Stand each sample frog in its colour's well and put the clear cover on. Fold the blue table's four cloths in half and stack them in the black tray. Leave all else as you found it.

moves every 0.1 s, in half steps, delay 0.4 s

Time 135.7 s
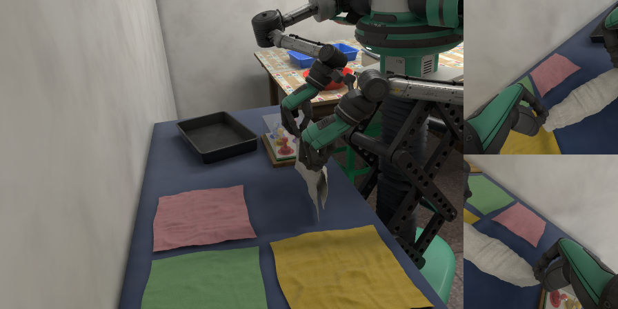C527 R533614497497600497400497491000t515537622i522543623m506545624r490543556l478541551e524556578 L537614446498600509600502500000t514459621i522456624m508451622r490457556l478458551e645580435

hold
hold
hold
L500500500
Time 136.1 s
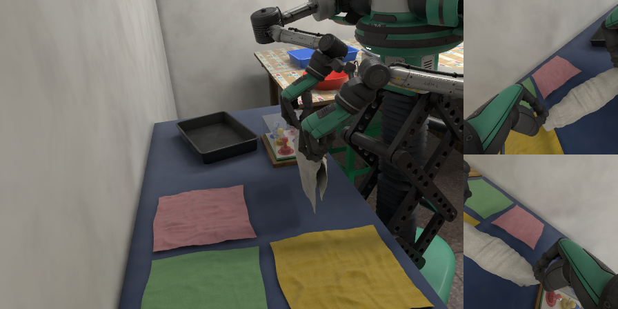C527 R534609497497600497400497491000t515537622i522543623m506545624r490543556l478541551e523554578 L537608445498600509600502501000t514459621i522456624m508451622r490457556l478458551e645578434

hold
hold
hold
hold
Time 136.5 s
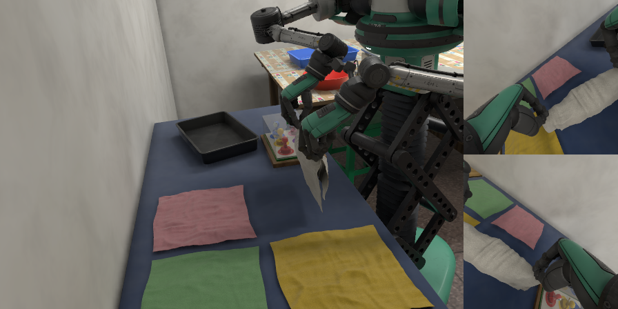C527 R533608497497600497400497491000t515537622i522543623m506545624r490543556l478541551e523554578 L537608445498600509600502501000t514459621i522456624m508451622r490457556l478458551e645578434

hold
hold
hold
hold
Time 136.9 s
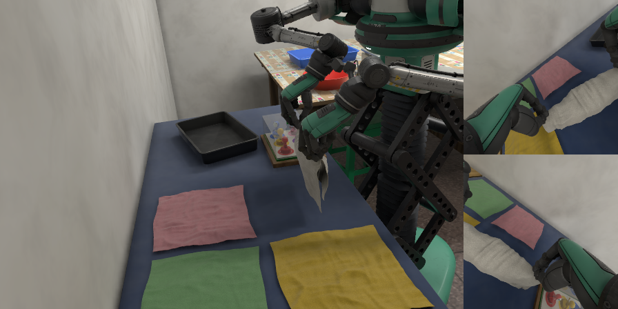C527 R533608497497600497400497491000t515537622i522543623m506545624r490543556l478541551e523554578 L537608445498600509600502500000t514459621i522456624m508451622r490457556l478458551e645578434

hold
hold
hold
R491498503498498500500 L495498503
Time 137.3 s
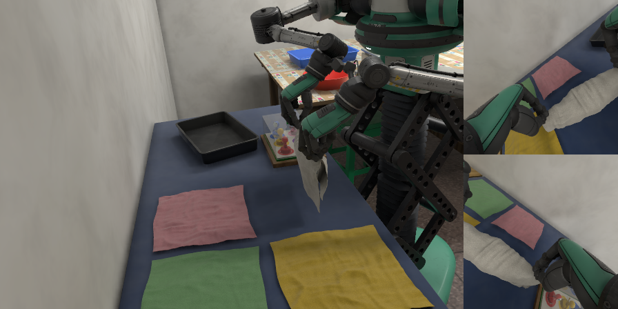C527 R533608497497600497400497491000t515537622i522543623m506545624r490543556l478541551e523554578 L537608445498600509600502500000t514459621i522456624m508451622r490457556l478458551e645578434

R481498507498496500500 L489498506500496500500
R465498512500494500500 L480498513500492500500
R455498515500490500500 L473498518500490500500
R440496520500486500500 L465496524500486500500
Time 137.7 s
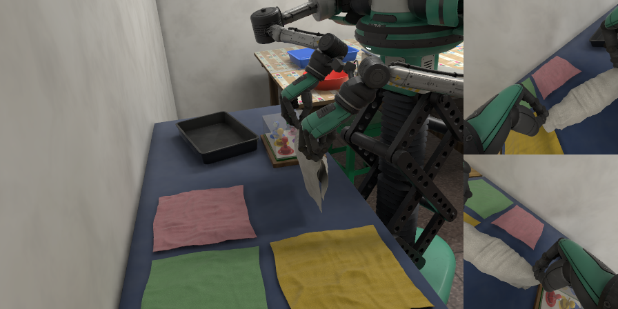C527 R533608497497600497400497491000t515537622i522543623m506545624r490543556l478541551e523554578 L537608445498600509600502500000t514459621i522456624m508451622r490457556l478458551e645578434

R429496524500482502500 L459496527500484500500
R418494527500480502500e491480565 L452494532500480500500
R414496528500480500500e495480566 L449494536498480500500
R410494527500480500500e497482562 L449494538498480500500m497510495
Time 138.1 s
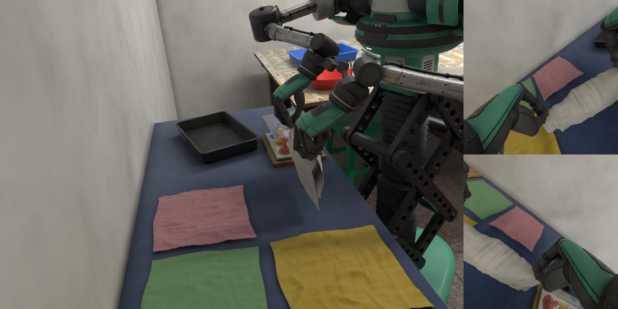C527 R528608499498600496401497487000t515537622i523543623m506545624r490543556l478541551e522553583 L534608448497600509600502505000t514459621i522456624m508451622r490457556l478458551e641580435

R412496527500480500500e500486557 L449496538500480500500
R412496525500480502500 L447496538500478500500
R412494525498480502500 L447494538500478500500
R413494524498478500500 L447494539500480500500
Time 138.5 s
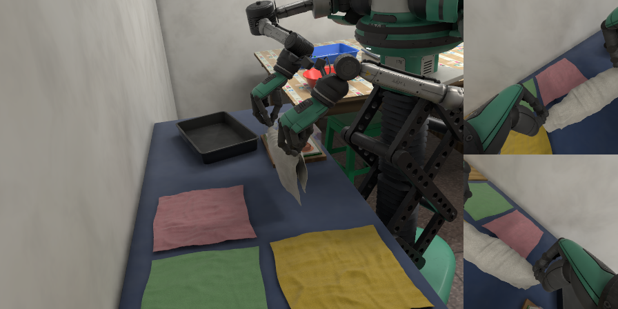C527 R512607503498600496403497474000t515537622i523543623m506545624r490543556l478541551e520549596 L525607454497600508598502517000t514459621i522456624m508451622r490457556l478458551e630584439

R413494524500478500500 L448496540500480500500
R413494524500480502500 L447494539498480500500
R413496524500480502500 L447494539498478500500
R415496524500480500500e499492504 L446496541500478500500
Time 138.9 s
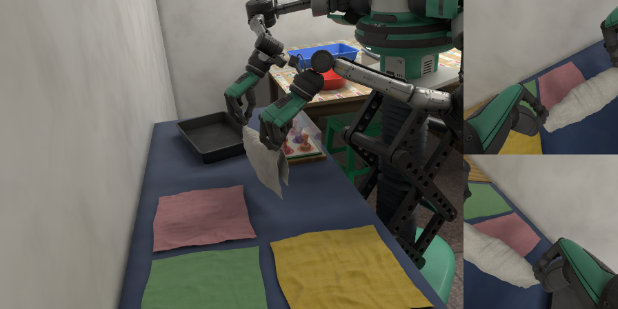C527 R495607509498600496408497461000t515537622i523543623m506545624r490543556l478541551e521547606 L514606461495600508595502532000t514460621i522456624m508452623r490457556l478458551e618586445

R415496520500480500500e499494496 L446496541500480500500
R422496517500482502500e498496489 L451496538500482500500
R451496512500488502500 L469496525500488502500i497510494
hold
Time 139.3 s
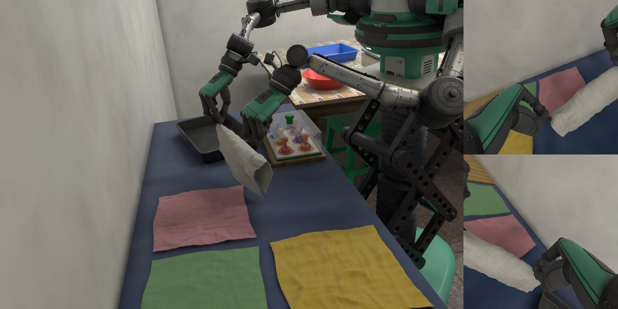C527 R477606513499600495415497448000t515537622i523543623m506545624r490543556l478541551e522546611 L504605469495600507589502545000t514459621i522456624m507452623r490457556l478458551e605586453

hold
Lt505479490i498511494
Lt504487494i500507496m497505497r500499498l500499498
Lt503496498i500502499m498501500
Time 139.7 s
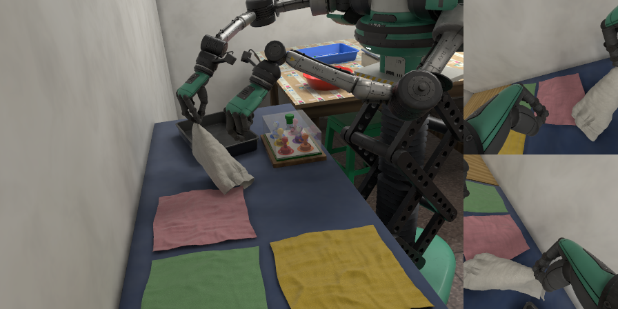C527 R462605517500600495421497438000t515537622i523543623m506545624r490543556l478541551e521545610 L494604476494600506583502555000t514459621i522455624m508452623r490457556l478458551e595583461

Lt501505501i500497501m499497501r500499498
Lt501509502i501497502m500495502r499500500l500500501
Lr500501503l501501503 B500496493
Lt500503502i501498501m501499502r500504512l501504510 B501489478
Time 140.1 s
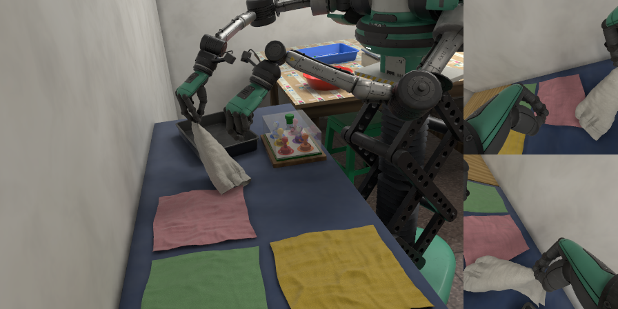C527 R463605517499600495422496438000t515537622i523543623m506545624r490543556l478541551e521545610 L494604476493600506583502556000t514458621i523454624m506452623r490456555l478458550e595584461

Lm501501501 B501480460
Lt500499501i500499500 B501472444
Lt500498501m500501500 B501466434
Lt500497501 B501464429
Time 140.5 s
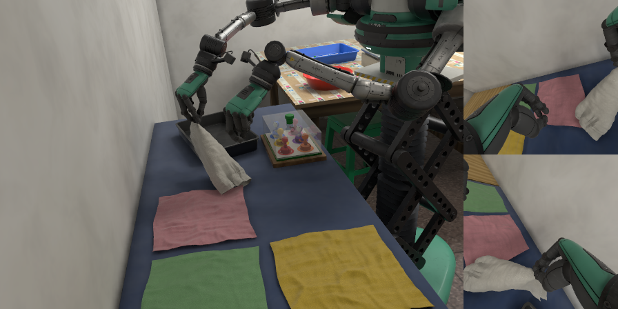C527 R462605518499600495421496438000t515537622i523543623m506545624r490543556l478541551e521545611 L494605477493600506583502555001t515465622i524450626m505447625r490457555l478458550e594584462

Lm500501500 B501465430
Lt500495500i499501499m500501499 B501469437
Lt500495500 B501475450
Lt500495500 B500484468
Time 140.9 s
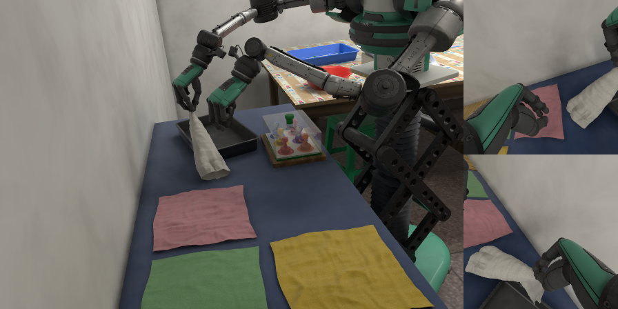C527 R455605549498600496413497450000t515537622i523543623m506545624r490543556l478541551e526545633 L480605504494600507590502543001t515465624i524449626m506448626r490460566l478461559e578584475

Lt501491497i499505499m500505498r500500499 B500493486
Rt504526488 Lt503479490i497511496m499511494r500500497l501499498
Lt503478489i497512495m499511494l501499497
Lt501487495i498507497m499506497r500500497
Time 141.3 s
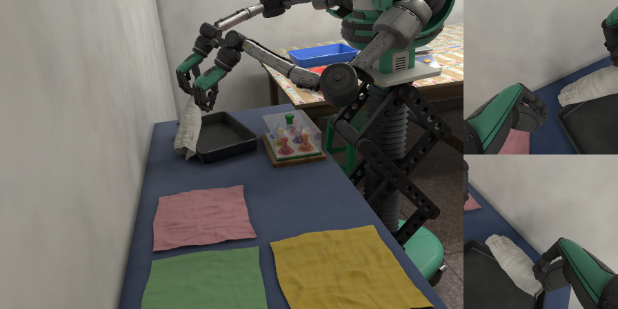C527 R452605591498600495406496466000t515537622i523543623m506545624r490543556l478541551e537545660 L469605542496600508596502527000t515460624i524450625m506449625r490460566l478461559e560584496

Lt500497499i499502499m500501499r500500497l501500498
Lt500500499i499500500m499500500r500500497l500500498
Lr500500497l500500498
Lr500499498l500499498
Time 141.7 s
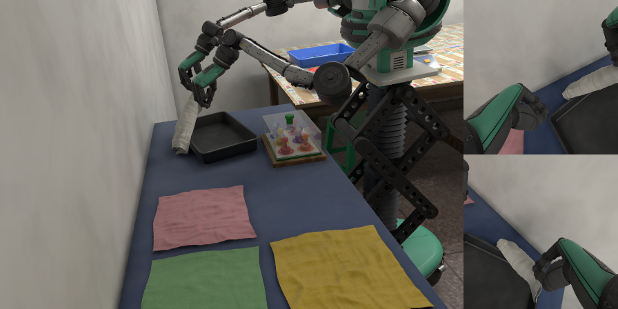C527 R452605595498600496405496468000t515537622i523543623m506545624r490543556l478541551e539545664 L469605547496600508597502525000t515456623i524451625m506451624r490460563l479460557e558584499

Lr500498499l500499499
Lt500498500r500499500
Lr500499501l500500501
Lt500497500i499502499
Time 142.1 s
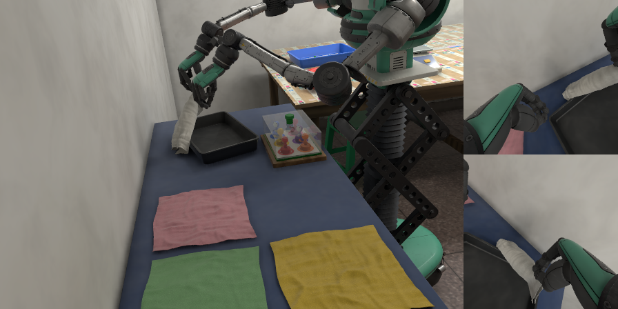C527 R452605596498600496405496468000t515537622i523543623m506545624r490543556l478541551e539545664 L468605547496600508597502524000t516458623i524450625m506450625r490460560l479460555e558584499

R500496500 L502500498
R500492498500498500500 L503498494
R501486494500494500500 L504498489
R501480494502492500500 L505498483
